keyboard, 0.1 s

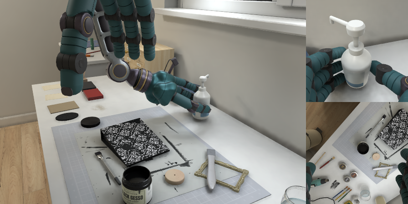R -79 113 469, 0 100 0, 32 0 95, 202, tips 0 -119 232, 37 116 235, 0 116 235, -37 116 235. L 187 398 927, 89 43 16, 18 -1 -98, 56, tips 0 42 230, 37 -37 233, 0 -42 234, -37 -42 234. Camera 465, 0 39 92, 100 0 0

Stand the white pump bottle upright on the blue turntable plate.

L> a2 r18 w6 x15
